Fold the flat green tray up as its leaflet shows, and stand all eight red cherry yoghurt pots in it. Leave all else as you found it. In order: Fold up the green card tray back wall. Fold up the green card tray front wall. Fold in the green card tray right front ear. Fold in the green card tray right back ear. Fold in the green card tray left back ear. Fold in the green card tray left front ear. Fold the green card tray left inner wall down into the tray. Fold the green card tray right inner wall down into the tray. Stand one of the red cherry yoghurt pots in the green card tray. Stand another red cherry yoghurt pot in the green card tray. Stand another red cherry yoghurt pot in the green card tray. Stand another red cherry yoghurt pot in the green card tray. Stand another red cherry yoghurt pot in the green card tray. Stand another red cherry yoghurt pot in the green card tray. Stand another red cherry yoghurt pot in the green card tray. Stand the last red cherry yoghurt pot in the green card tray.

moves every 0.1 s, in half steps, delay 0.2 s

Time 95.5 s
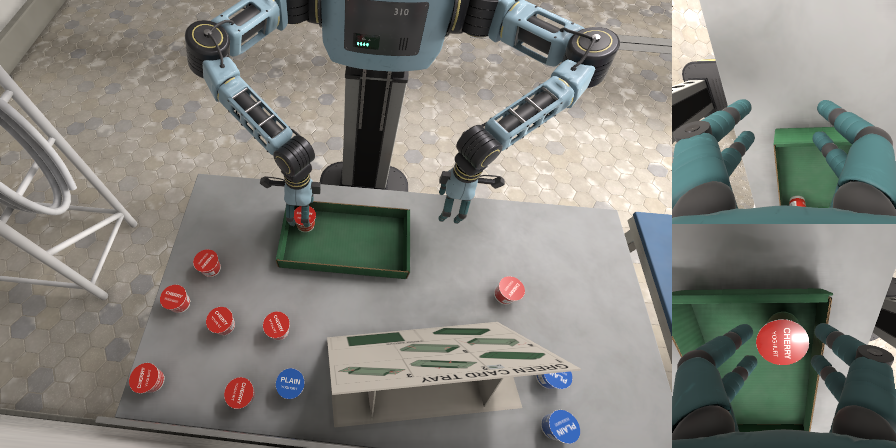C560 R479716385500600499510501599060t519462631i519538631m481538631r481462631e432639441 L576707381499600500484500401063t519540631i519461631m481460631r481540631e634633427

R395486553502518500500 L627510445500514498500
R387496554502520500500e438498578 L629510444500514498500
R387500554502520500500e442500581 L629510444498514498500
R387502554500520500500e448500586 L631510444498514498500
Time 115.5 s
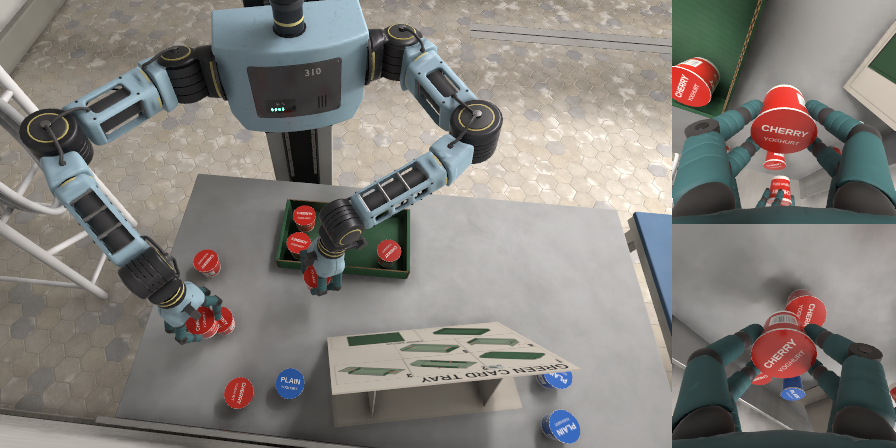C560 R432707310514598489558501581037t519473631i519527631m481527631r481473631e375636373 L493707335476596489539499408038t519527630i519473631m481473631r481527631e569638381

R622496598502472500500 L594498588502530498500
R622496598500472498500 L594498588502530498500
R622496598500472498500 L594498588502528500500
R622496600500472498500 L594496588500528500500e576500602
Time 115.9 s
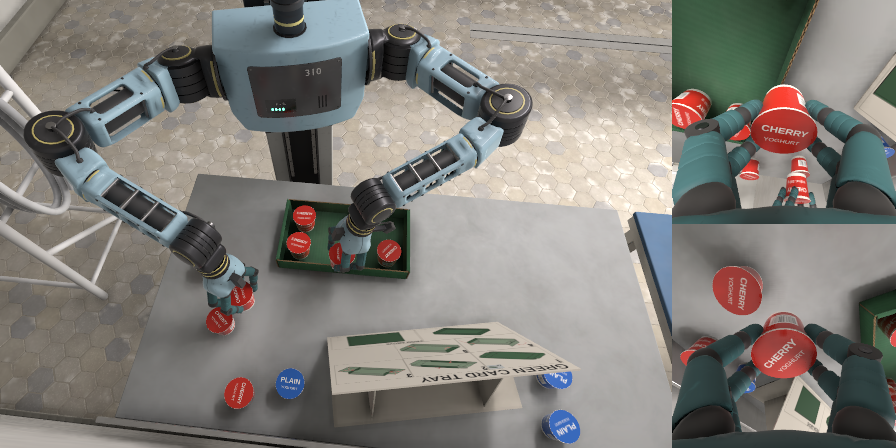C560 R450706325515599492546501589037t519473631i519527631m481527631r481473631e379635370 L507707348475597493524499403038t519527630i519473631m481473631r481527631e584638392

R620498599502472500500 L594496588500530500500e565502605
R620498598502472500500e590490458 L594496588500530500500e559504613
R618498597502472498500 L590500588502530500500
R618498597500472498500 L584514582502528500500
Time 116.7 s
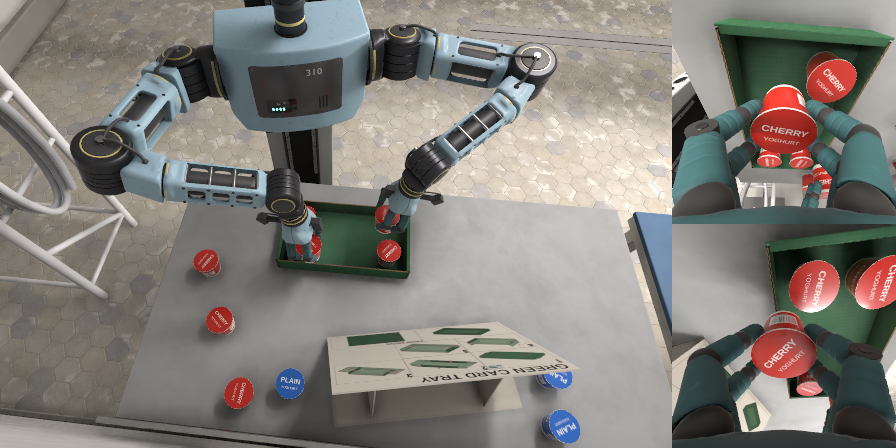C560 R488706355516599496518501598037t519473631i519527631m481527631r481473631e405632358 L535708374474596501494499400038t519527630i519473631m481473631r481527631e604641426

R517588517 L504570506
R504576508 L498556504
R498560504t500504499i500493498m500493499r500506499e514530497 L498542504t500496500i500508499m500506499r500493499
R498538504t500501500i500498500m500498500r500502500e510514498 L498526504t500499500i500503500m500502500r500498500
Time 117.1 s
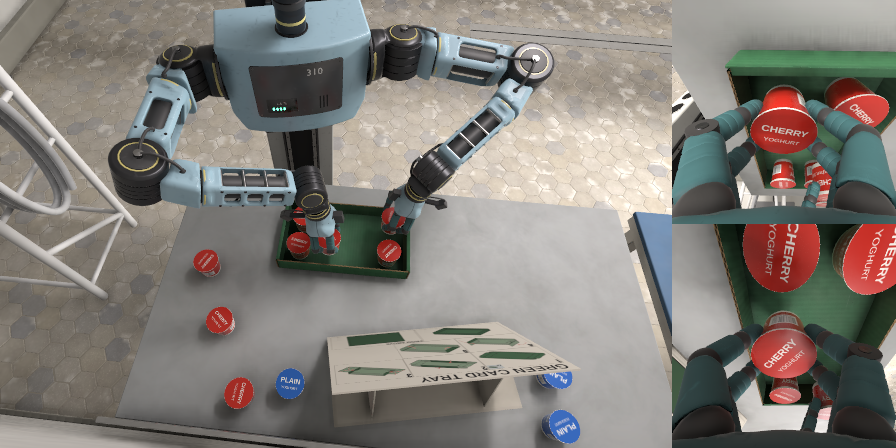C560 R497715362517599498511500599037t519473631i519527631m481527631r481473631e416638356 L539719378474597503490500401038t519527630i519473631m481473631r481527631e604644428

R498520502t500499500i500501500m500501500r500499500 L498514502t500501500i500499500m500499500r500501500
R498508500500500500500t500497500i500503500m500503500r500497500 Lt500503500i500497500m500497500r500503500
Rt500495500i500505500m500505500r500495500 Lt500505500i500495500m500495500r500505500
Rt500490500i500511500m500510500r500490500 Lt500510500i500490500m500489500r500511500
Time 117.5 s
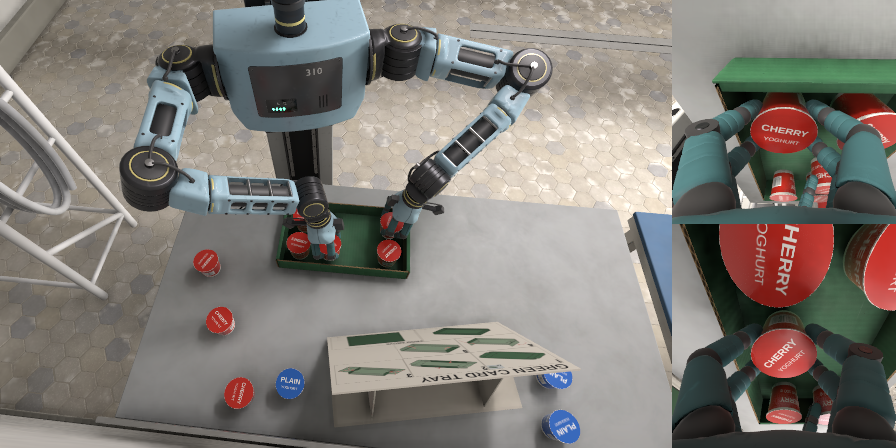C560 R498725362517598498511500599039t519472631i519528631m481528631r481472631e418642355 L539725378474597503490500401040t519528631i519472631m481472631r481528631e604645427

Ri500508500m500508500 Lt500508500i500492500r500509500
Rt500495500m500505500r500495500 Lm500494500r500506500
Li500496500
Li500496500
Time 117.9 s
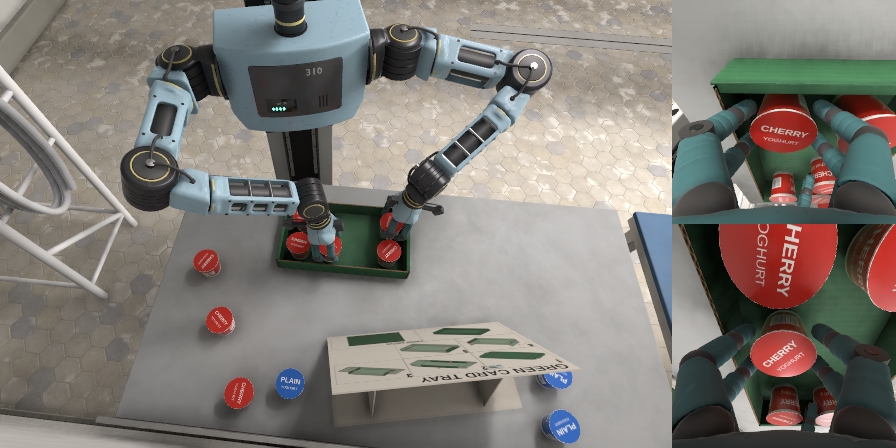C560 R498725362517599498511500599056t519464631i519536631m481536631r481464631e418642355 L539726378474597503490500401055t519537631i519465631m481464631r481536631e604645427

Li500496500
Li500495500
Rt499500500
hold
Li500496500
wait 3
R496498502
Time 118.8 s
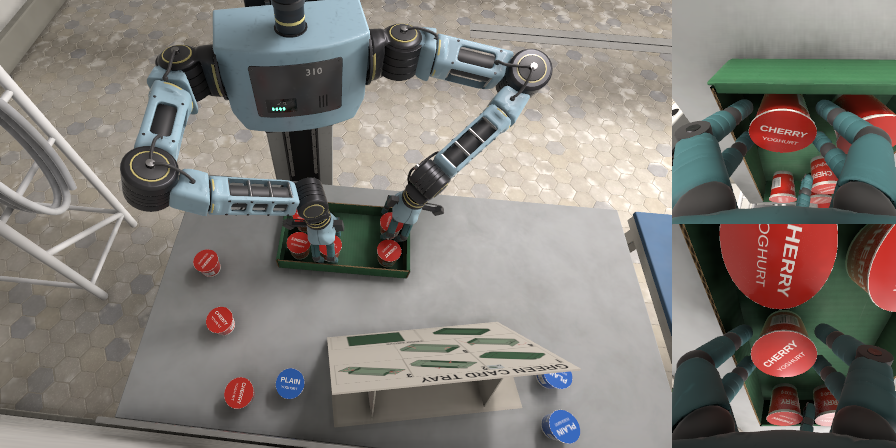C560 R498725362517599498511500599059t518462631i519537631m481537631r481463631e418642355 L539726378474597503490500401059t519538631i519462631m481462631r481538631e604645427

R494500502
hold
R494500502
hold
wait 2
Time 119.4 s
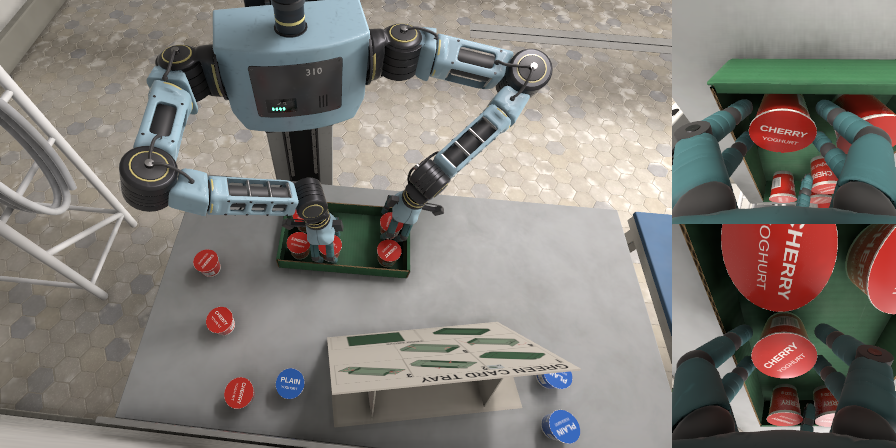C560 R497725362517598498511500599059t518462631i519537631m481537631r481463631e417642355 L539726378474597503490500401060t519538631i519462631m481462631r481538631e604645427

R498478502 L500490502
R496456500t500498500i500503500m500503500r500497500 L500480502
R486428499 L498466502
R468414497500500502500 L498454502i500501500
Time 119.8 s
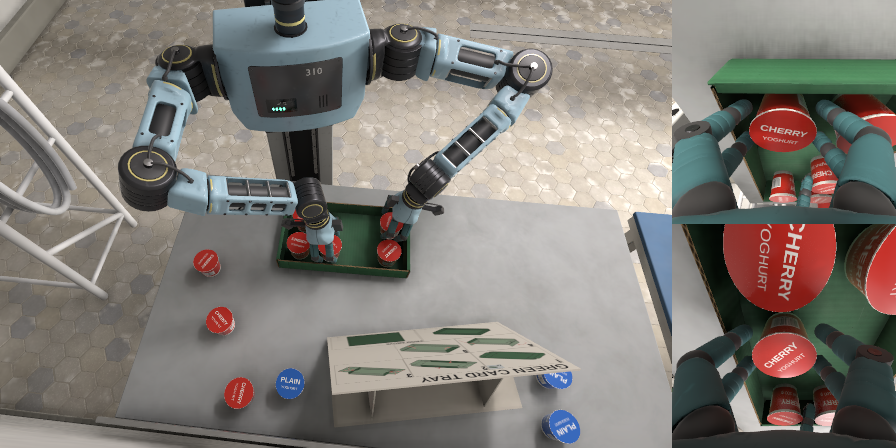C560 R497724362517598498511500599059t518462631i519537631m481537631r481463631e417641355 L539725378474597503490500401061t519538631i519461631m481462631r481538631e604645427

R430428493500500504500r500499500 L498444502i500502500
R394452487502500506500 L504438502t500502500i500501500m500498500r500502500
R367478484502500508500 L512440501500496496500
R355492483502500510500e378486543 L520446501500492492500i500499500
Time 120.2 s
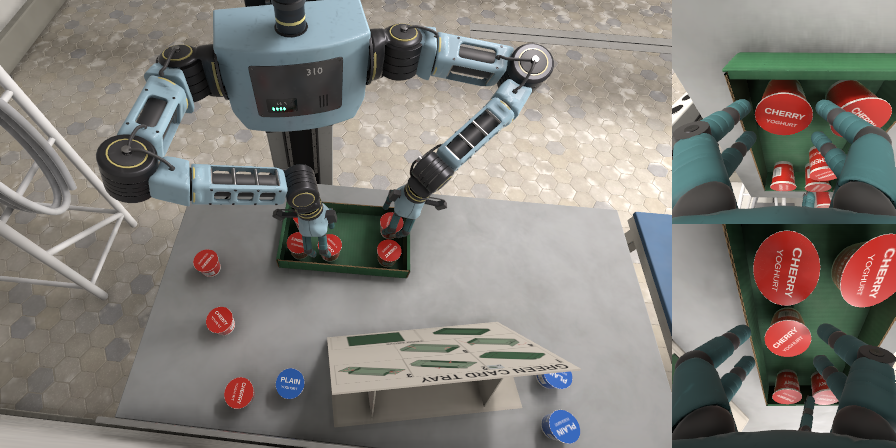C560 R491713361516599498511501599063t518461631i519540631m481540631r481460631e411635356 L539718378474597502490500400061t519538631i519461631m481462631r481538631e605644429

R349500483501500512500e378490553 L532458499501488486500
R349502483501500512500e379494563 L542468500501484482500
R349504483501500512500e381502573 L550476498501482480500
R347504483501500512500e386508583 L554482498501480478500
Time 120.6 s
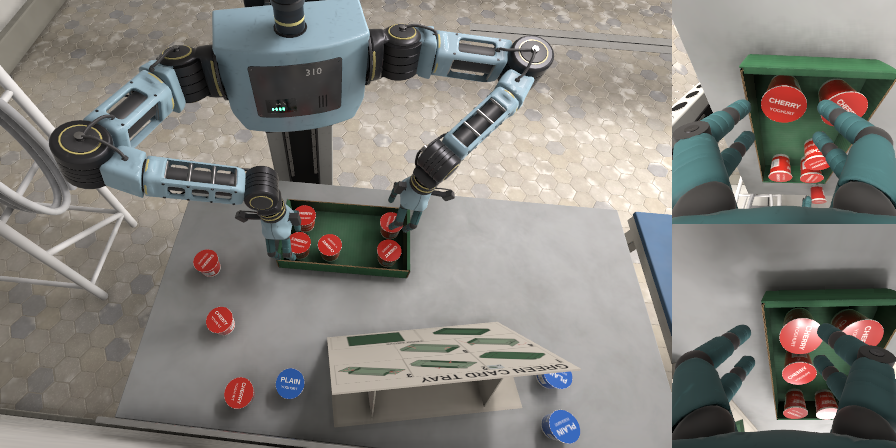C560 R469711358512599498511501599063t518461631i519540631m481540631r481460631e392633362 L543710378478598502494500400063t519540631i519460631m481460631r481539631e605642433

R347504483501500512500e396512589 L556484499501480478500
R349502485503500512500 L554486498501480478500
R351502483501500512500 L548488500501482480500
R357504486502500510500 L542490500501484482500
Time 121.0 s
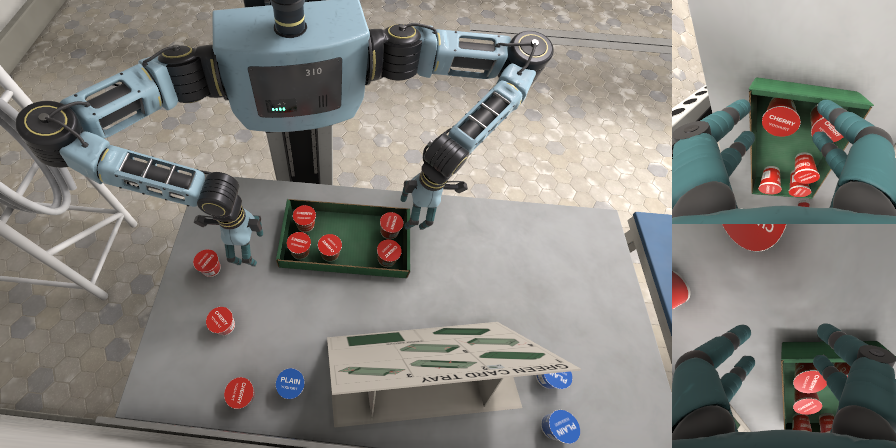C560 R446711355507600498511501599063t518461631i519540631m481540631r481460631e374634374 L552708378489599500505501400063t519540631i519460631m481460631r481539631e606642436

R378504487502500510500 L534490500501488486500
R404504492 L526492501500490490500
R438502495
L510498500
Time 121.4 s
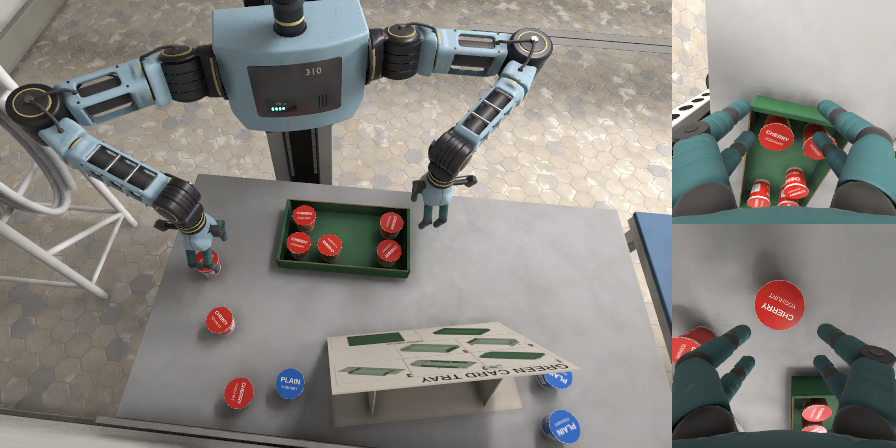C560 R425712352502600499511500599063t518461631i519540631m481540631r481460631e361638390 L558706377498600500513500401063t519540631i519460631m481460631r481539631e606642438

hold
hold
R498500502500500502500
hold
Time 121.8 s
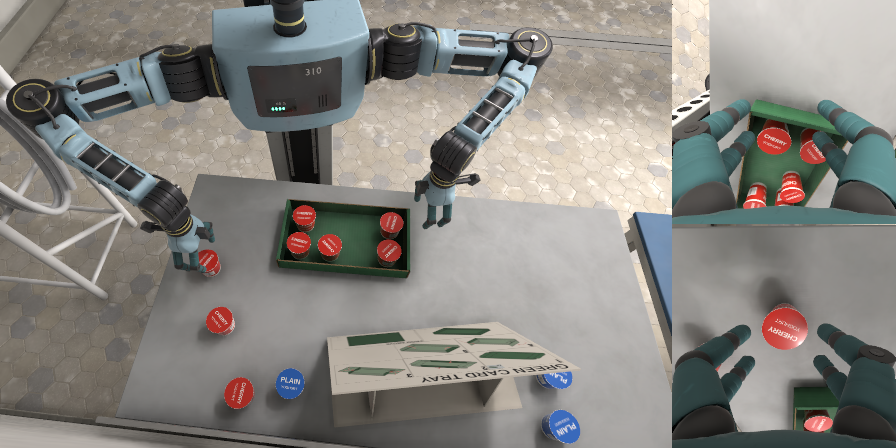C560 R419712351501600500511500599063t518461631i519540631m481540631r481460631e358639395 L560706377500600500515500401063t519540631i519460631m481460631r481539631e606641438

hold
hold
L498500502
hold
hold
L498500502
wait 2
R500514502
R500530504
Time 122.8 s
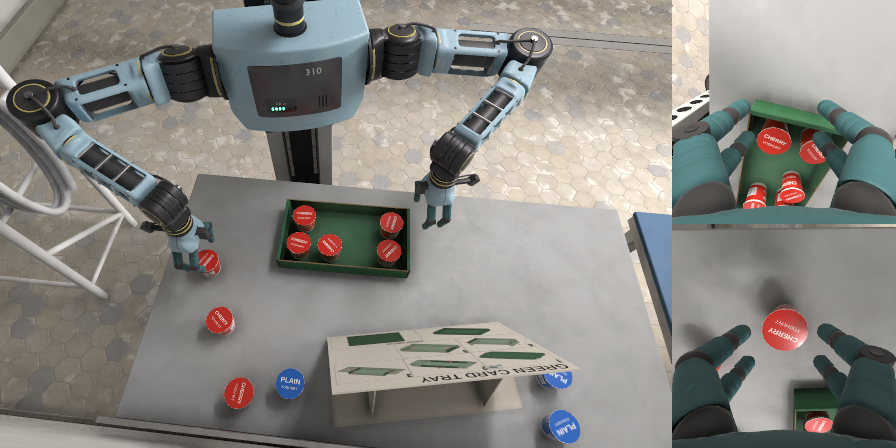C560 R419712351500600500511500599063t518461631i519540631m481540631r481460631e358639395 L560706377500600500515500401063t519540631i519460631m481460631r481539631e606641438

R500548504
R500556504t500503500i500496500m500496500r500504500
R498558504t500504500i500494500m500494500r500506500
R498552502t500503500i500497500m500497500r500503500
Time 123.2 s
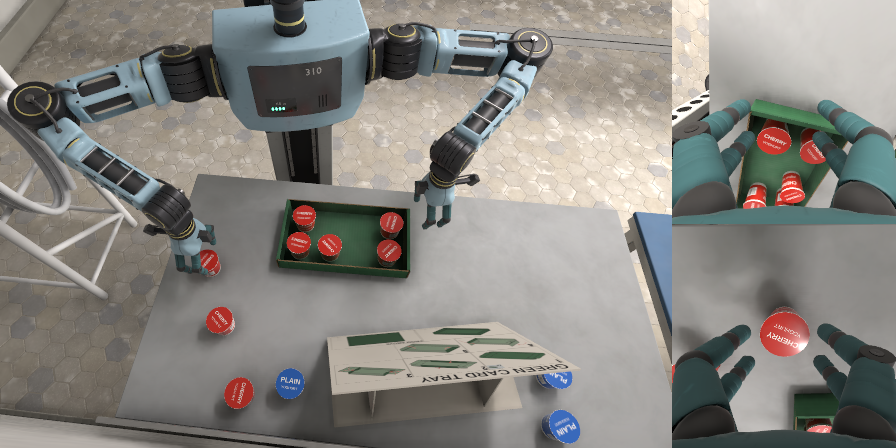C560 R419717351500600500511500599063t518461631i519540631m481540631r481460631e359640394 L560706377500600500515500401063t519540631i519460631m481460631r481539631e606641438

R500536502t500504500i500495500m500495500r500505500
Rt501500500i500501500m500501500r500499500
Ri500501500m500501500r500499500
Rt500505500i500495500m500495500r500505500
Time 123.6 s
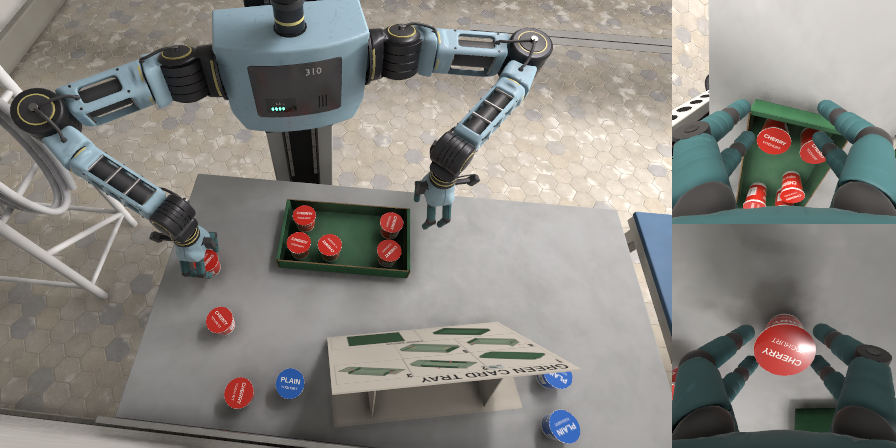C560 R419724352500600500510500599054t518465631i519535631m481535631r481465631e360641392 L560706377500600500515500401063t519540631i519460631m481460631r481539631e606641438

Rt500505500i500495500m500495500r500505500
Ri500495500m500495500
Rt500505500i500495500m500495500r500505500
Rt500505500i500495500m500499500r500505500
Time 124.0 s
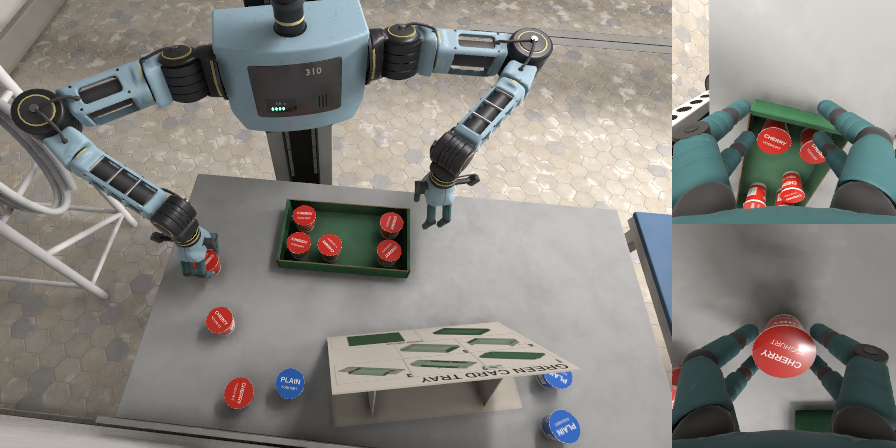C560 R419725352500600500511500599047t519469631i519532631m481532631r481468631e360641391 L560706377500600500515500401063t519540631i519460631m481460631r481539631e606641438

Rt500505500i500495500r500500499
Rt500501500i500498499m500497499r500502499
Rt500503499i500493498m500490498r500508498
R500494502t500505498i500489497m500487497r500512498
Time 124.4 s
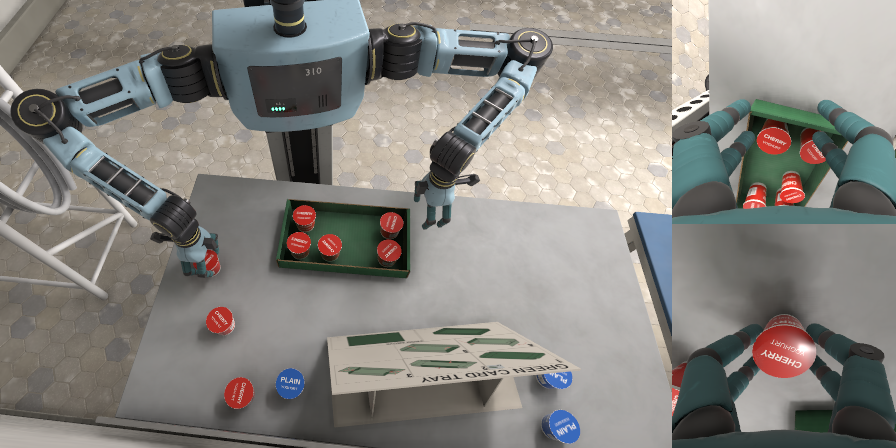C560 R419725352500600500511500599040t519473631i519529631m481532631r481469631e360641391 L560706377500600500515500401063t519540631i519460631m481460631r481539631e606641438

R500476502t500506499i500490498m500489498
R500454502
R500426502
R500408502
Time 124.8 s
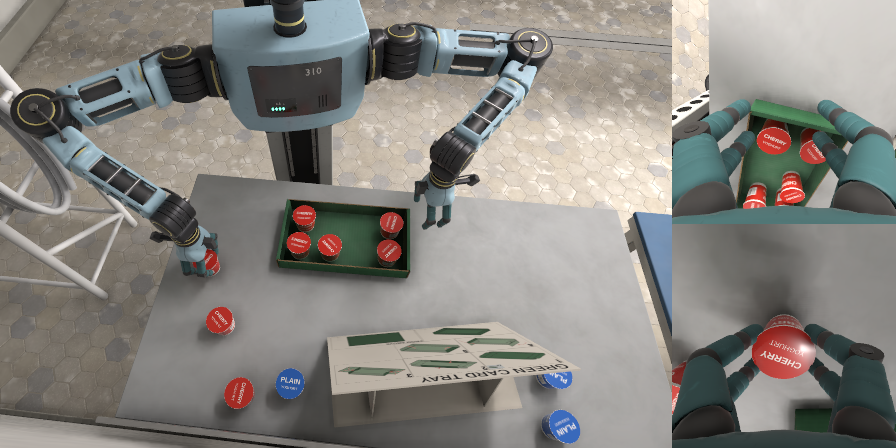C560 R419723352500600500511500599037t519473630i519527630m481528631r481471631e360641392 L560706377500600500515500401063t519540631i519460631m481460631r481539631e606641438

R500410502
R500426502
R500452502
hold
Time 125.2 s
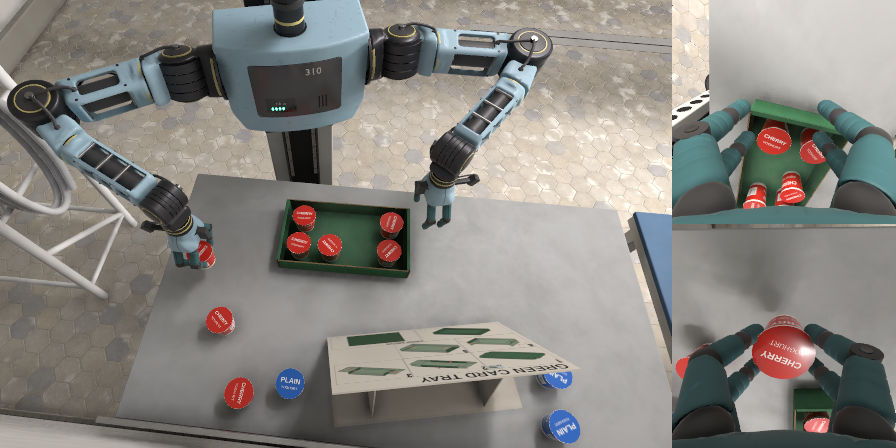C560 R419711352500600500511500599037t519474631i519527631m481528631r481471631e358640395 L560706377500600500515500401063t519540631i519460631m481460631r481539631e606641438

hold
hold
hold
hold
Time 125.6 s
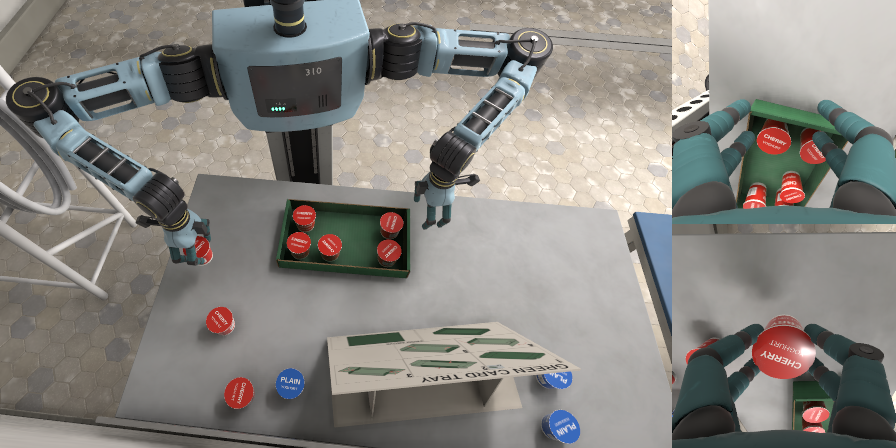C560 R419706352500600500511500599037t519474631i519527631m481528631r481471631e358639396 L560706377500600500515500401063t519540631i519460631m481460631r481539631e606641438

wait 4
R520498509
R539498516
R571498527
R596498538
R618498547e564470407
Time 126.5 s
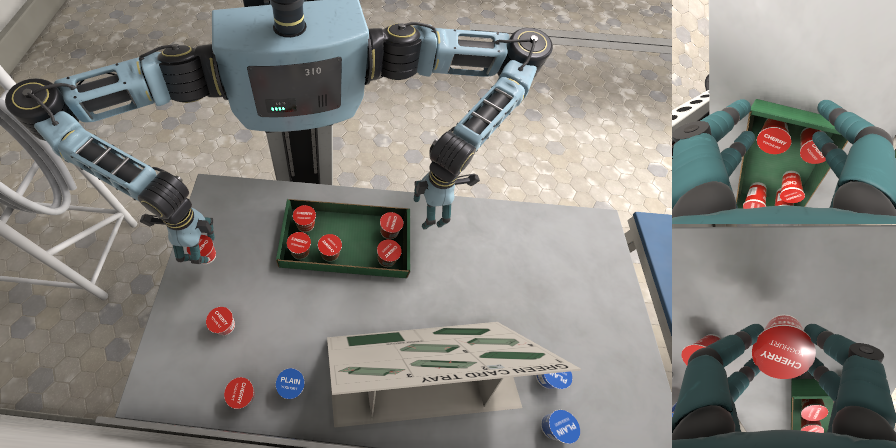C560 R422706353500600500511500599037t519474631i519527631m481528631r481471631e359639394 L560706377500600500515500401063t519540631i519460631m481460631r481539631e606641438

R630498552
R634496554
R636496556
R636496556
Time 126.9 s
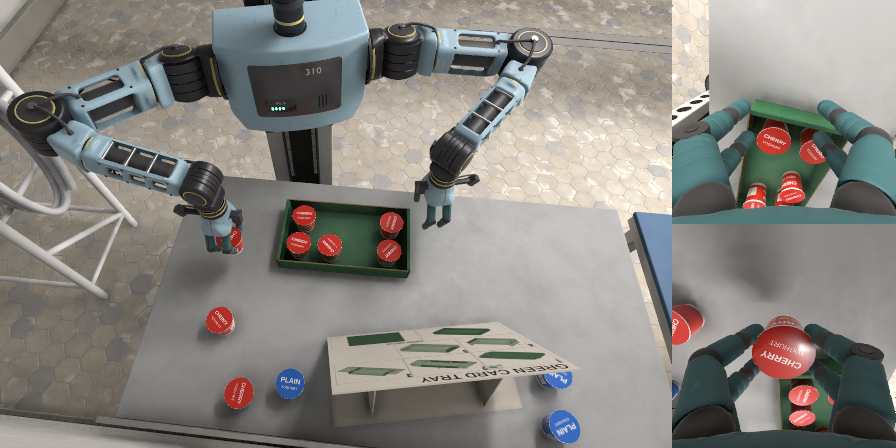C560 R440706359499600500511500599037t519474631i519527631m481528631r481471631e367635382 L560706377500600500515500401063t519540631i519460631m481460631r481539631e606641438

R636496556e632482414
R638498556500498498500
R638496554
R638496556
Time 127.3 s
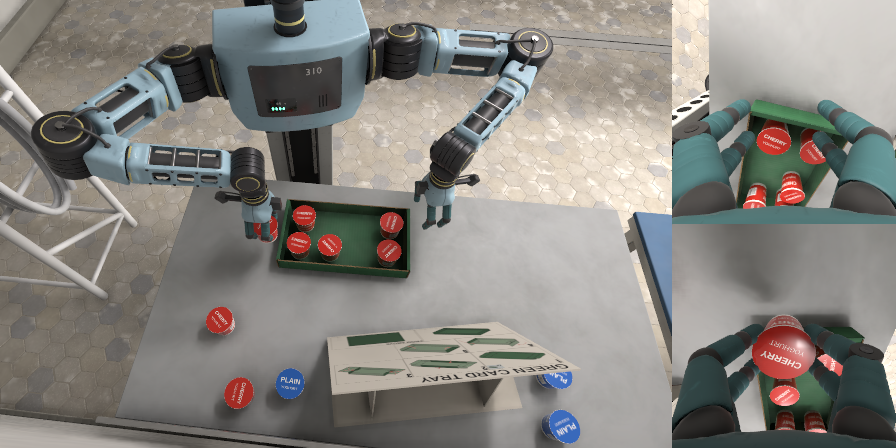C560 R458706366499600500511500599037t519474631i519527631m481528631r481471631e385632366 L560706377500600500515500401063t519540631i519460631m481460631r481539631e606641438

R638496556
R636500556
R630510552
R604538543
